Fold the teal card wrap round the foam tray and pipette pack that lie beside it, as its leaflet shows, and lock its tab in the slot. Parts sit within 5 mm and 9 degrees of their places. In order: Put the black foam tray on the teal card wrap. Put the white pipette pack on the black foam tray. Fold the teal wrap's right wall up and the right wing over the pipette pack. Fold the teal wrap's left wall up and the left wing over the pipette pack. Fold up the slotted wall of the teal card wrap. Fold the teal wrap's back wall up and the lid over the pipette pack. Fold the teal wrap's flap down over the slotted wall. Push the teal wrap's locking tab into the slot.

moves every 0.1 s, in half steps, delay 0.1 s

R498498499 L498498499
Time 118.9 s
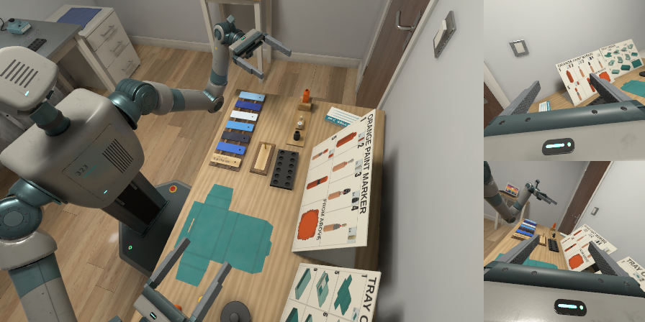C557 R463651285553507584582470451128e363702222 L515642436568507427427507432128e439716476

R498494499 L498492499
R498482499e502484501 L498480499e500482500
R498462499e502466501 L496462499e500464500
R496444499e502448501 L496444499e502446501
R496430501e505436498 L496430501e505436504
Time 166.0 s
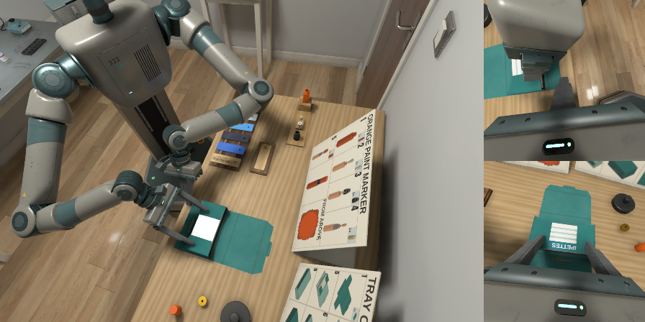C557 R442705317559578479468499405107e321672317 L429713341500587451406518531000e496664424

L511480498
L497486501498500499500
R499518504 L481494506503498510500
L474508508506498519500
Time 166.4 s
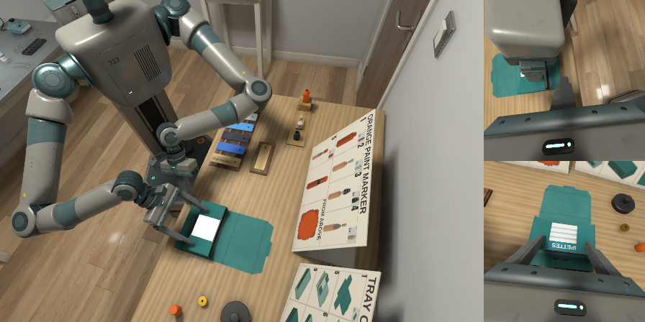C557 R442705317559578479468499405107e321672317 L430710341508585448408527530000e495661422

L476520509508500526500
L492524504508500526500
L506518500506500525500
L516510497504500514500
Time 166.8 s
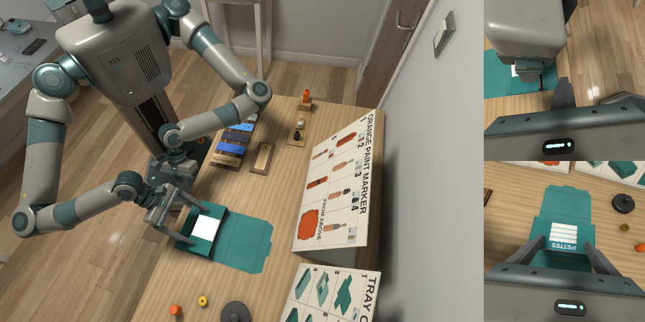C557 R442705317559578479468499405107e321672317 L427713341498587451406515530000e496665424

L520502496499500502500
L518496496495500484500
L516488497489500469500
L516482495489500464500
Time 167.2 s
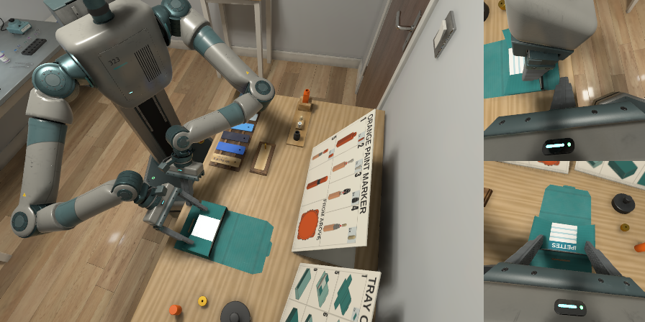C557 R442705317559578479468499405107e320672317 L429714341495588452405511530000e498665426

L521476494489500469500
L530474491495500484500
L537474490500500500500
L547478486504498514500
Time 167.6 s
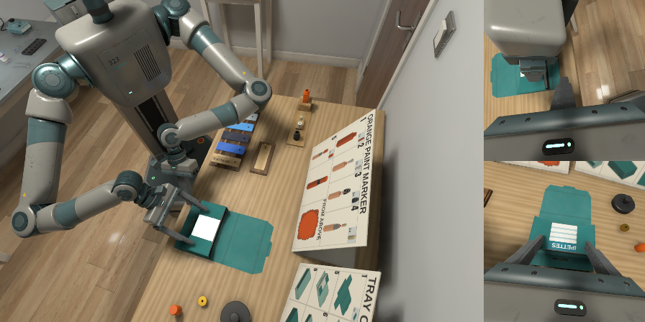C557 R442705317560578479468499405107e321672317 L431711340508585448409528530000e496662422

L551484486507498522500
L540490488
hold
hold
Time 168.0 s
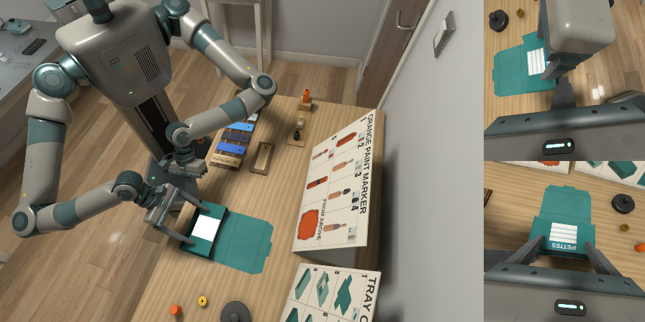C557 R442705317559578479468499405107e320672317 L438708338501587450406518530000e501659426

hold
hold
L504486518501500504500
L510476537502500507500
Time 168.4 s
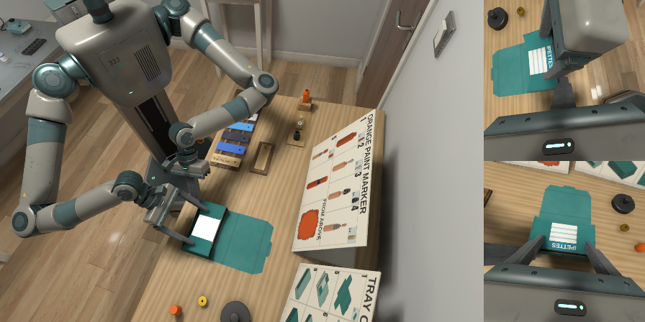C557 R442705317560578479468499405107e321672317 L438707338500587451406517530000e501659426

L529470552503500510500
L553470554505500510500
L584474533509500511500
L612476507508500513514
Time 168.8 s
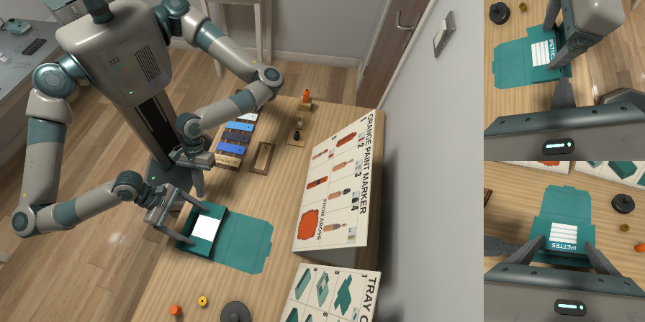C557 R442705317560578479468499405107e320672317 L443703345495588452406512531000e506658432

L629482476510500514500
L632484454508500513527e532464530
L629488438509500511500
L625492426507500511526
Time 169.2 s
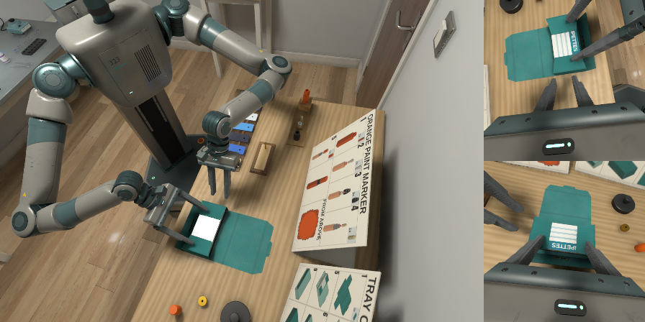C557 R442705317559578479468499405107e320672317 L462701341489590457405503531039e514654441

L620496416506500508500
L615502410502498505524
L609512404
L601520402
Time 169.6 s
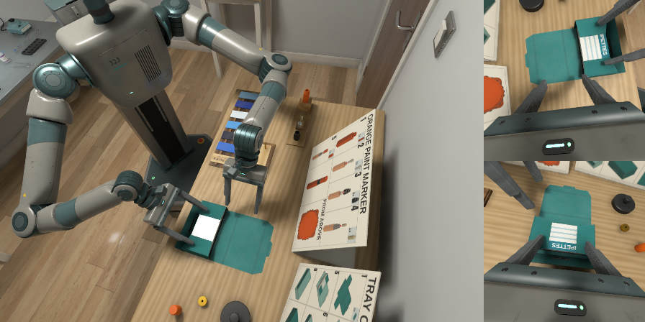C557 R442705317559578479468499405107e320672317 L481700328484591461405497531090e513649437

L576530414
L551534433
L526530456499500497500
L513520475
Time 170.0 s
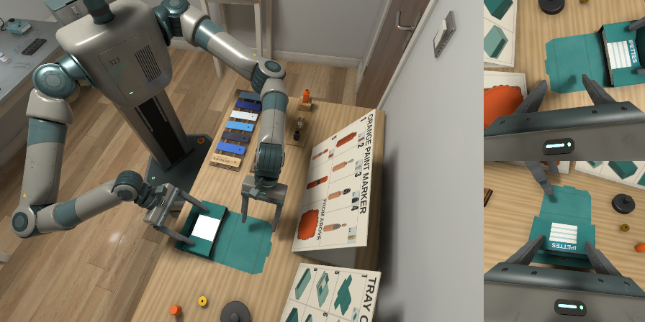C557 R442705317560578479468499405107e320672317 L493705315484591461405497531090e507648427

L504510489
hold
hold
hold
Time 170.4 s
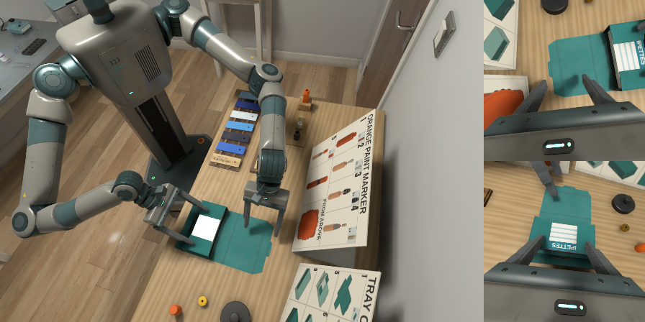C557 R442705317560578479468499405107e320672317 L494706312485591460405498531090e504648424

hold
hold
L499524502
L497546501500498500500
L497554501
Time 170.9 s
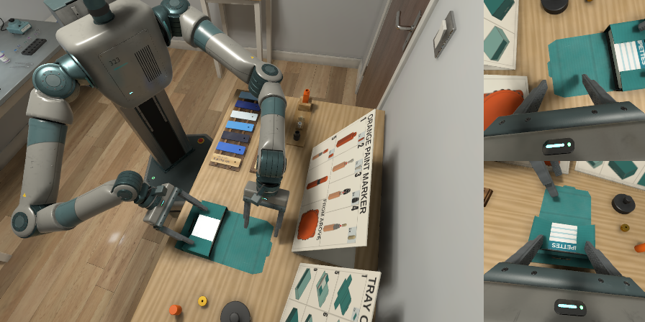C557 R442705317560578479468499405107e320672317 L494709312485591460405498531090e504649424

L497544501
L495524502499500502500
L490510505501500503500
L483508507502500505500
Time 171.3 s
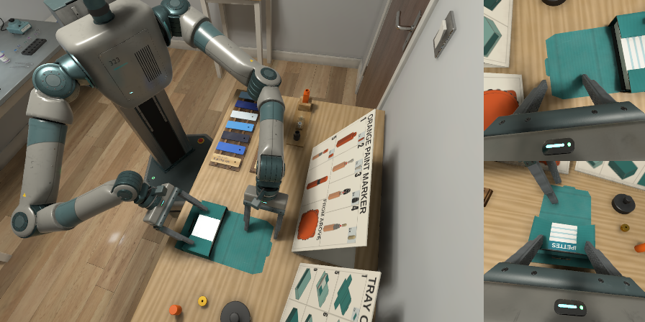C557 R442705317560578479468499405107e320672317 L494714312485590460405498530091e503652424

L476506509
L476500509504500508500
L481494506504500512500
L486480504506502515500
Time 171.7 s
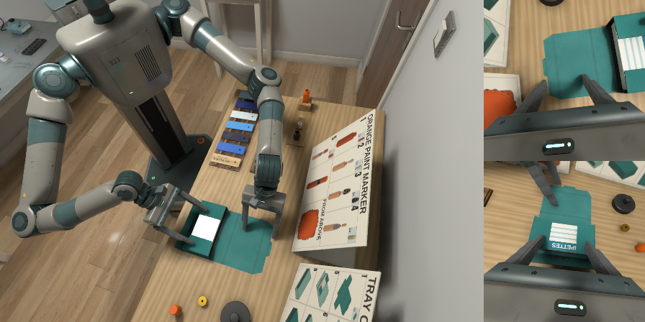C557 R442705317560578479468499405107e320672317 L492714313485591460405497530091e503652425

L488464504506502519500
L484444505
L477432505
L468422508499500502500
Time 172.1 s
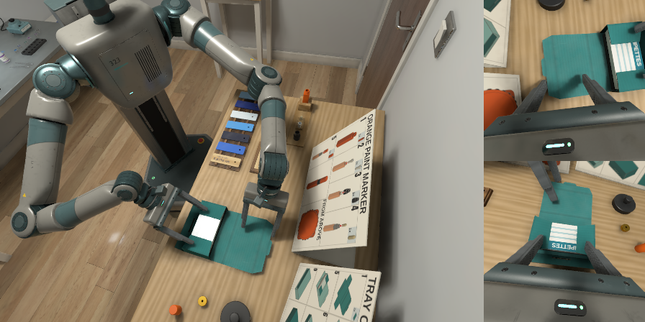C557 R442705317559578480469499405107e320672317 L491708313478590463405490530092e503650424

L458420511499502497500
L451422515498500493500
L454426518497500490500
L463448515
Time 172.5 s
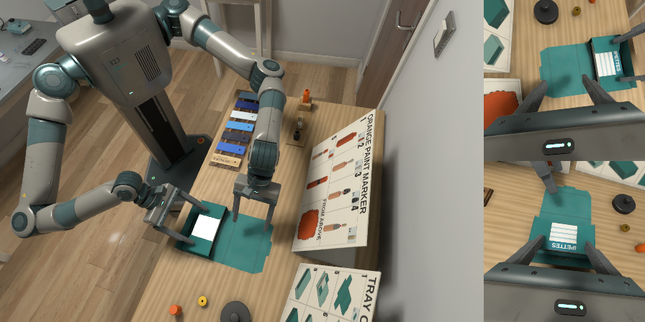C557 R442705317560578480469499405107e320672317 L484695315481590462405493530090e506643425

hold
hold
hold
L499498502
hold
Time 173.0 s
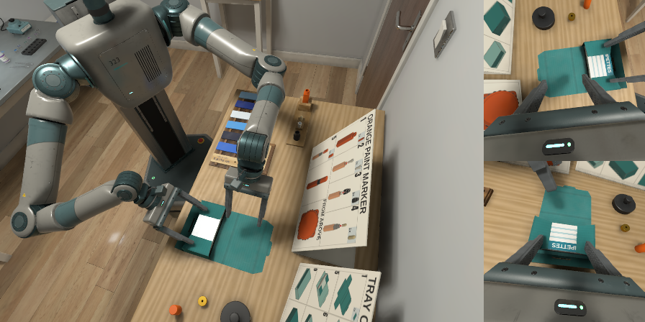C557 R442705317560578480469499405107e320672317 L481691316482590461405494530090e507642426

L514514496
L539542490499500497500
L560572485499500496500
L567592483498500495500
L558594484498500495500
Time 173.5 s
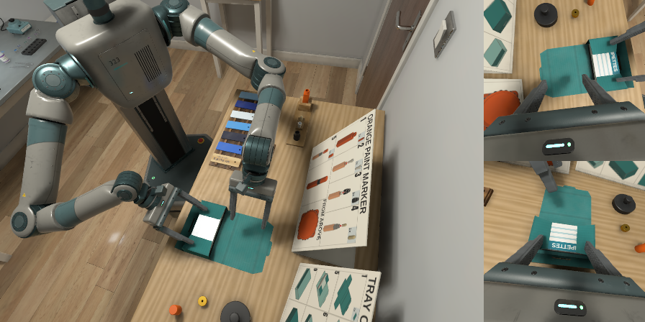C557 R442705317560578480469499405107e320672317 L486696315483591461405495530090e506644425

L539588490
L520570496
L506550500500500500500
L501532503
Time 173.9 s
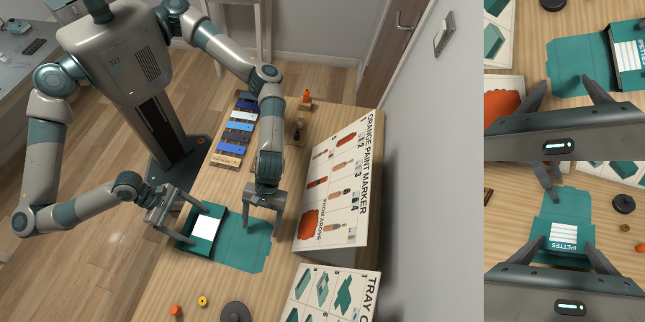C557 R442705317560578480469499405107e320672317 L493710313485591461405497531090e504650424

hold
hold
hold
L497502501
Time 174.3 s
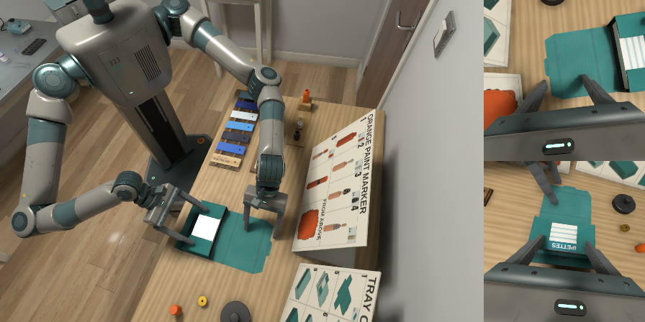C557 R442705317560578480469499405107e320672317 L493714313485591460405497531090e503652425

L492502504
L490500505
L485500506
hold
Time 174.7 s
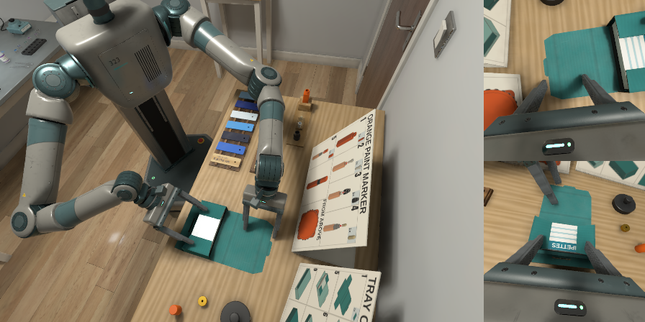C557 R442705317560578480469499405107e320672317 L492714313485591461405497530091e503652425

L488500504501500503500
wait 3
L495498502
L495496502501500504500
L493494502
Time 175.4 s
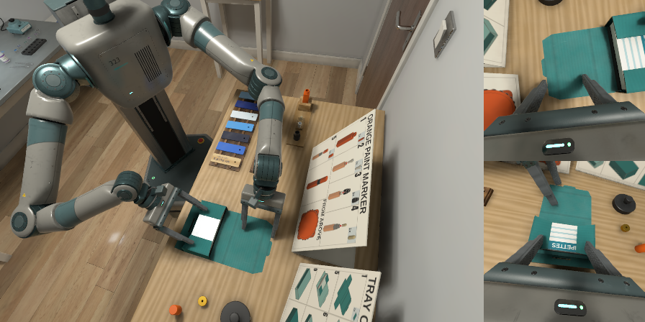C557 R442705317559578480469499405107e320672317 L492714313485591461405497530091e503652425

L493492502502500507500
L493490502503502510500
L493486502504502512500
L493482502504502512500
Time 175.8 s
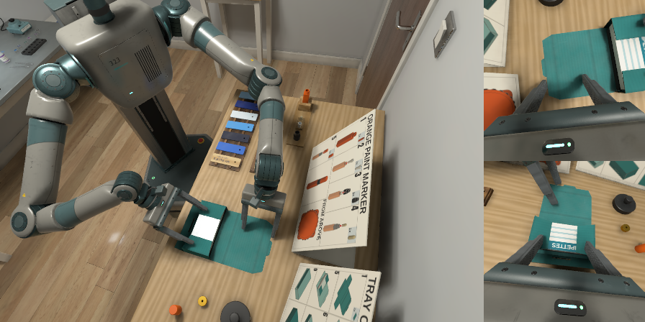C557 R442705317559578480469499405107e320672317 L492713313483591461405495530091e503651425

L493480502502500511500
hold
L493490502
hold
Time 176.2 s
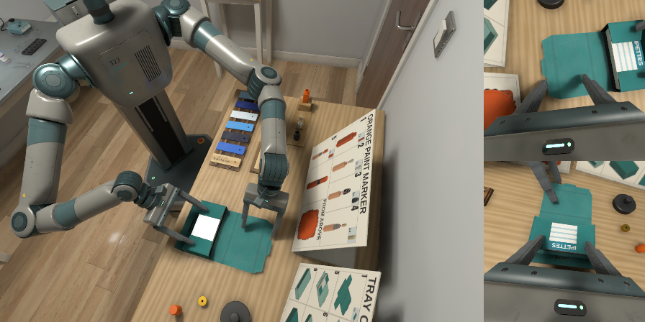C557 R442705317559578480469499405107e320672317 L492711314478590463405489530091e503650424

hold
hold
L491488501501502504500
L489478502
L484458503
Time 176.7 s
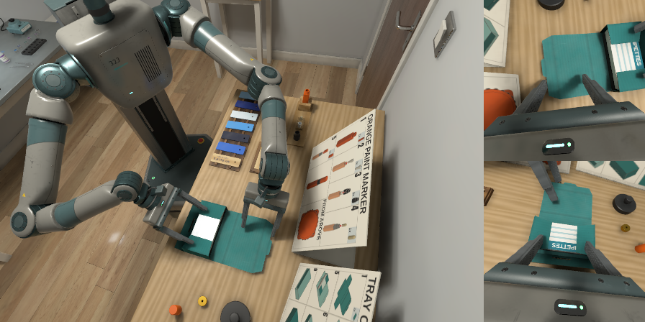C557 R442705317559578480469499405107e320672317 L491709314477590463405489530091e503650424

L477444505501500503500
L470434509501500498500
L460430512498500495500
L448428516498502493500
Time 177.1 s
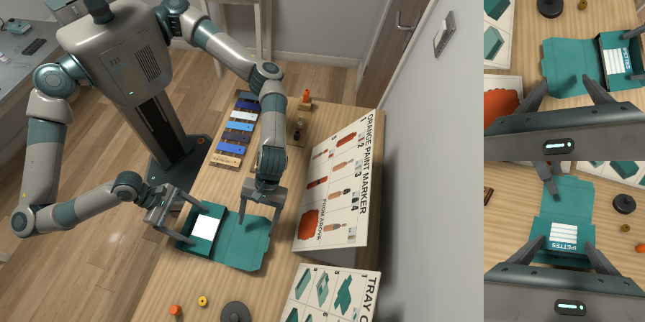C557 R442705317559578480469499405107e320672317 L488700314479590463405490530090e505645424

L452428517497500490500
L464448513
L478470509
hold
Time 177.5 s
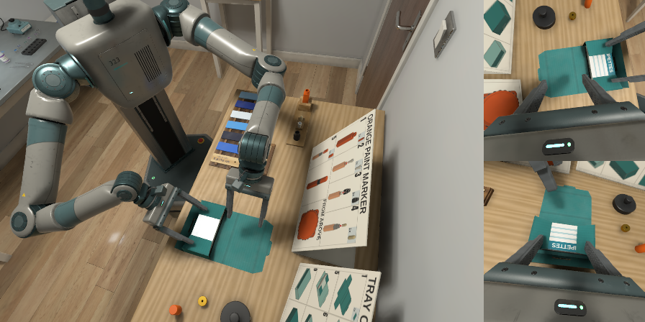C557 R442705317560578480469499405107e320672317 L482691316483591461405495530090e507642426

hold
hold
L522520497503500497500
L545542492509500492500
L561568487513500492500
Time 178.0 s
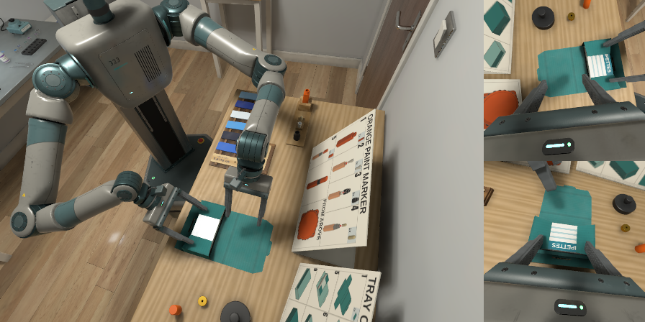C557 R442705317560578480469499405107e320672317 L482691317483591462405495530090e507641426

L563582483516502491500
L551588488515500493500
L535588491513500494500
L518574496
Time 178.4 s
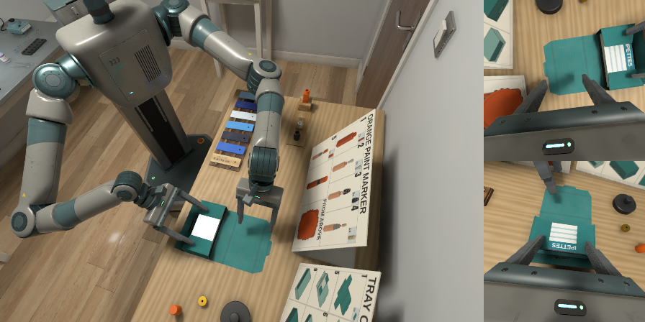C557 R442705317560578480469499405107e320672317 L492705314487595470405496530090e500643419

L508558501505500498500
L499536502
L494520504501500498500
L490508505
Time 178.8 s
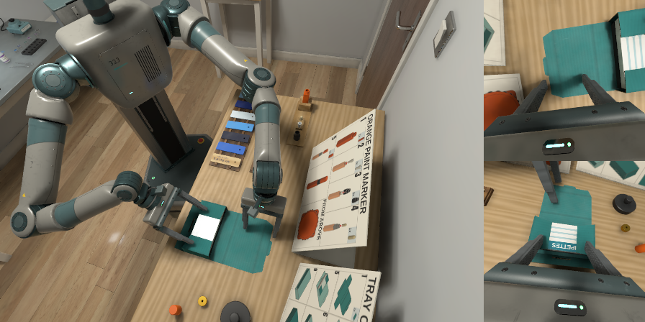C557 R442705317560578480469499405107e320672317 L493713313488595473405497530090e498646417

L490502505
L490502505
L490500505501500503500
L492498504501500504500
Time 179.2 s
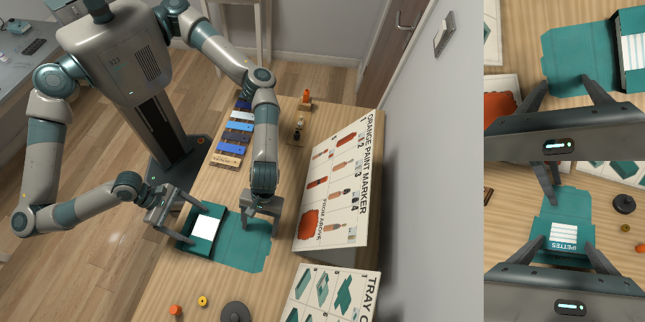C557 R442705317560578480469499405107e320672317 L492714314489596472405498530090e498647418

L494496504502500505500
L495492502503500510500
L495490502504500512500
L495486502505500516500
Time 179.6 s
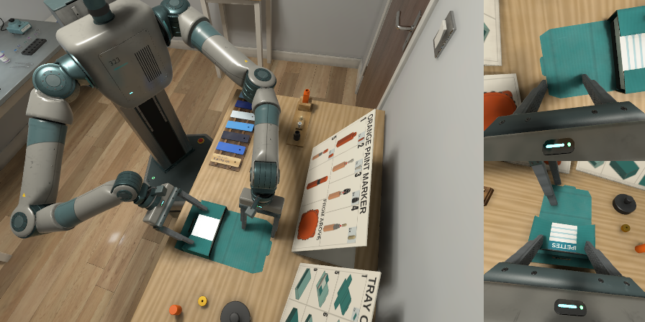C557 R442705317559578480469499405107e320672317 L492714314488596473405496530091e498647417

L497484501506500521500
L497480501507500523500
L497476501509500524500
L497476501507500522500
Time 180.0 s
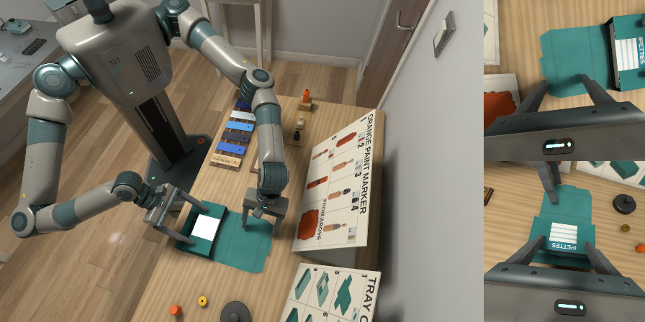C557 R442705317559578480469499405107e320672317 L492711314477594476406485530091e495645414

L495476502506500519500
L495476502
L493478502
L495484502
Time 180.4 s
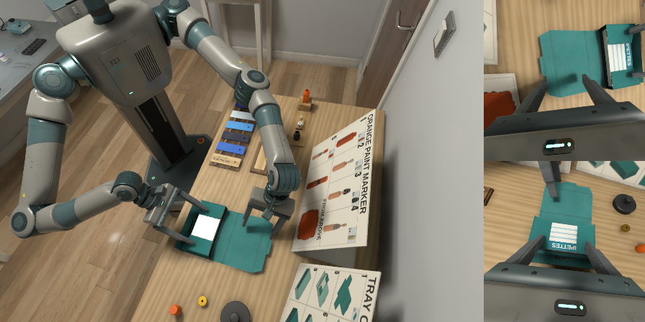C557 R442705317560578480470499405107e320672317 L492708314469593479407476529091e492643411

hold
hold
hold
L495492502
L493488502
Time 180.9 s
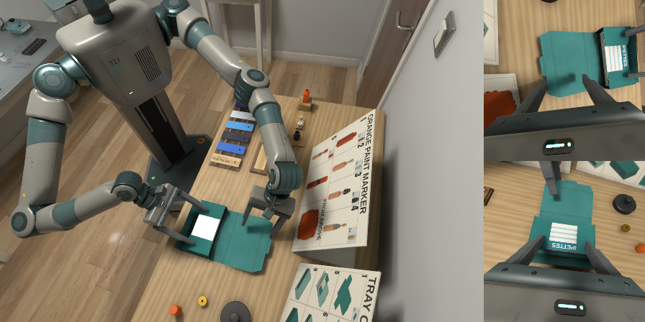C557 R442705317560578480469499405107e320672317 L492707314469593479408475529091e492642411

L492482504
L490480503
L490476505
L488474504
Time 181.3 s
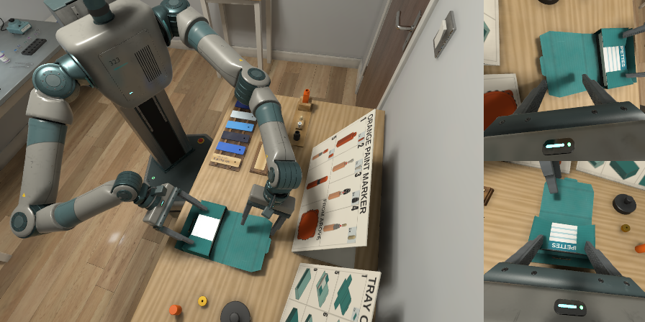C557 R442705317560578480469499405107e320672317 L491705314469593479407475529091e493641411

L488472504
L485472506
L484472505
L483472507500500500500
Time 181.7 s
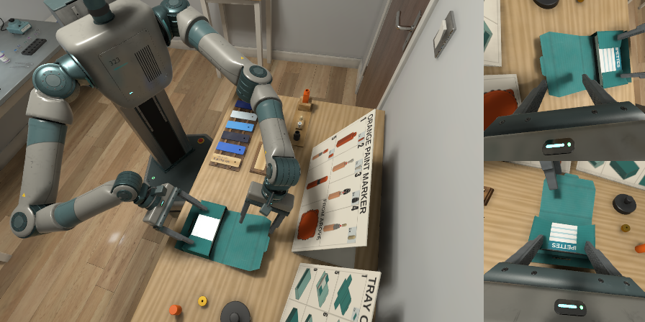C557 R442705317559578480470499405107e320672317 L490701315469593479407476529091e495639412

L485480506
hold
L492496504499502502500
hold
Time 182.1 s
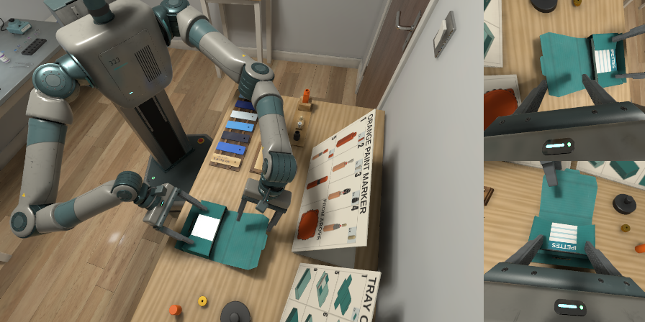C557 R441705317559578480470499405107e320672317 L489697315470593479407477529091e496638414

hold
hold
L491492501498500499500
L484484503493498496500
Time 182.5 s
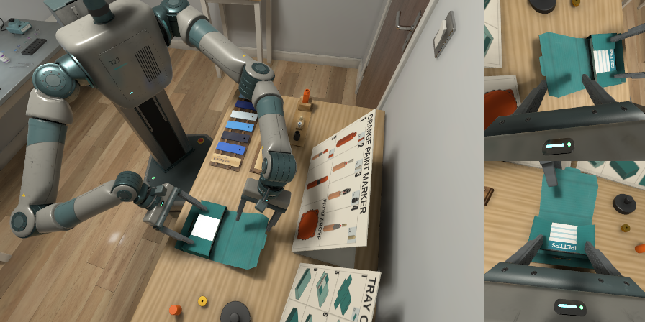C557 R441705317560578480470499405107e320672317 L488697315470593479407477529091e496638414

L477476505491498490500
L471472509485498488500
L467470510483500488500
L471472511483500488482
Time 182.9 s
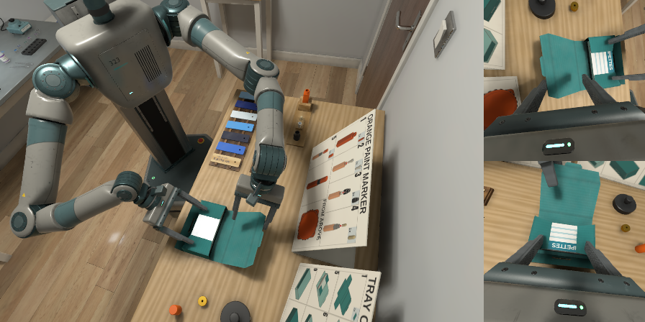C557 R442705317560578480470499405107e320672317 L484693316476593472406485529091e502639420

L497484497484500490500
L529496483487500494467
L557508469489498496500
L568514462489498496483
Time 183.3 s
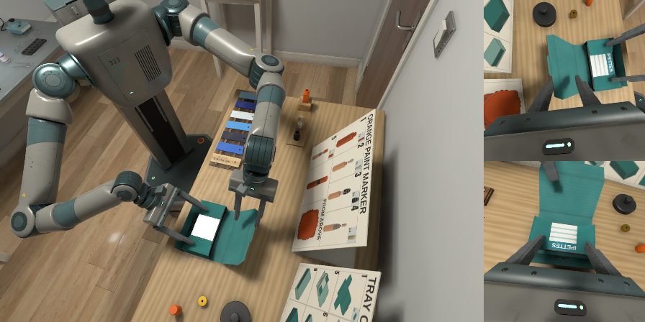C557 R442705317560578480469499405107e320672317 L485691315481592465405491530056e505639422

L565522459
L558532454496500501483
L554538449499500504500
L547540449501500504500
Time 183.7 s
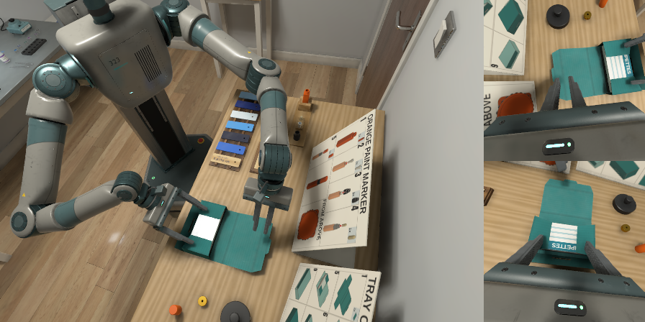C557 R442705317559578480469499405107e320672317 L496696307481590462405492530022e500640417

L533532460
L516522478
L507512492
hold
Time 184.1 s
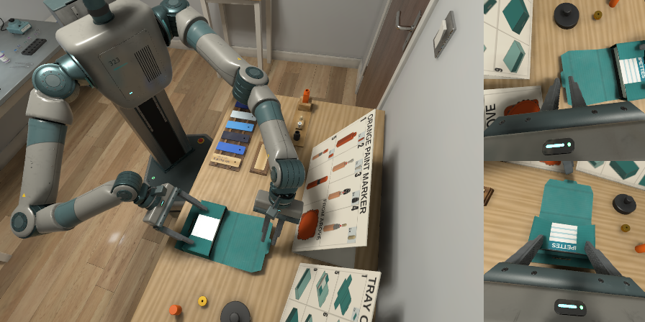C557 R442705317560578480469499405107e320672317 L500700301479590462405491530022e492638409

L502502501
hold
hold
hold
L498516495492498504500
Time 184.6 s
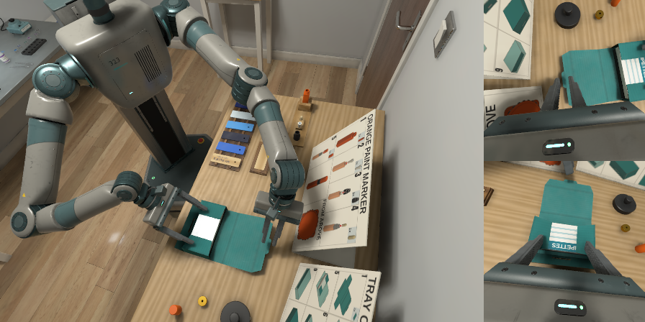C557 R442705317560578480469499405107e320672317 L500701301480590462405491530022e491638409

L493534489487498508500
L493548485486498510500
L490548486489498509500
L486534493
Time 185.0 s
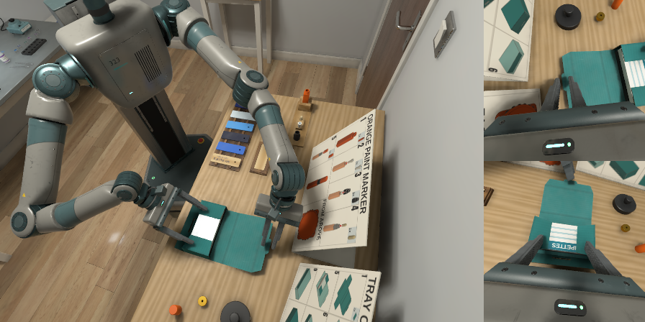C557 R442705317560578480469499405107e320672317 L499706299477587457405489530022e491642410

L481520500
L484514505496500492500
L490516505495500484500
L490516505495500484500
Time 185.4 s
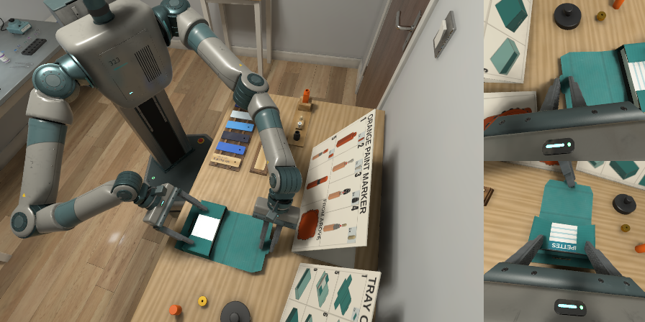C557 R442705317559578480469499405107e320672317 L498710298479586454405493529023e493647413

hold
hold
hold
hold
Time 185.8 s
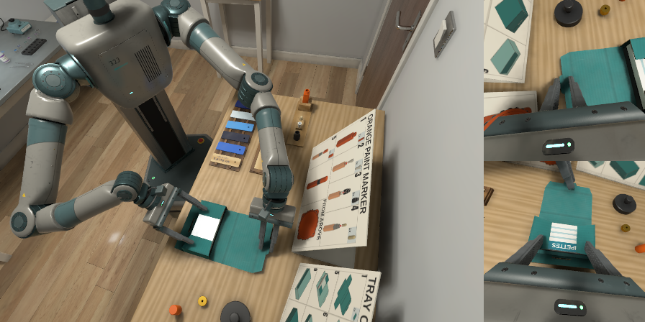C557 R442705317559578480469499405107e320672317 L498711298484586452404498529023e495648415

L490506505501502498500
L490512505498502493500
L488516504497502490500
L488514504497502490500
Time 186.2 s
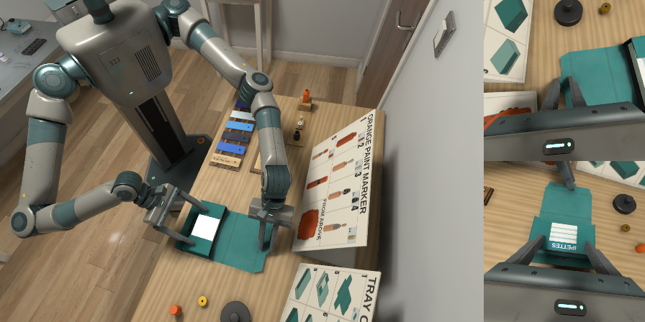C557 R442705317559578480470499405107e320672317 L498712299487586452404502529023e495649415

L485508506496502486500
L483502507497502484500
L481498506496500486500
L483498507497500490500
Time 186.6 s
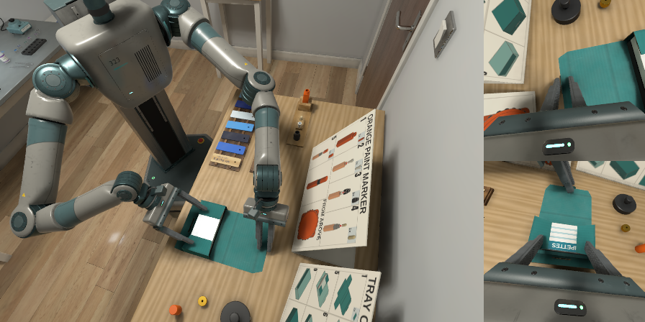C557 R441705317560578480470499405107e320672317 L496713299494586449405510529022e497650418

L483500507500500500500
L481502506503502510500
L484506505507502517500
L492506504506502521500
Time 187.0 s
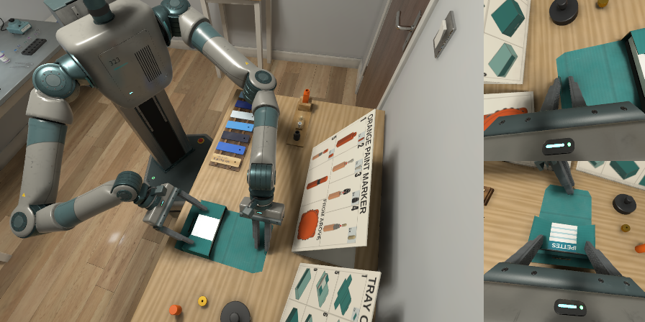C557 R441705317560578480470499405107e320672317 L494713300494586449405511529022e499650419

L497504501505500516500
L499504502
hold
hold
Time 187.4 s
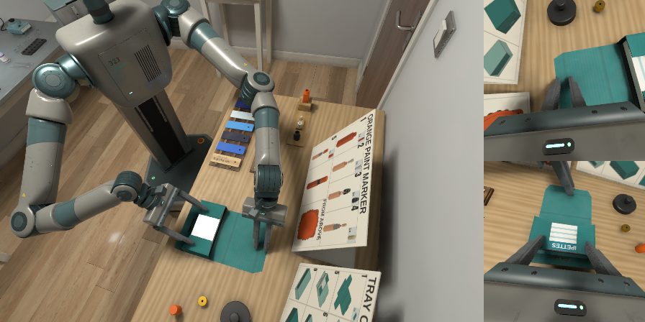C557 R441705317560578480470499405107e320672317 L493713300487586451405503530022e497651418

hold
L501496503501500496508
L501490504504498495540
L499484504507498498500
L495482502511498504540
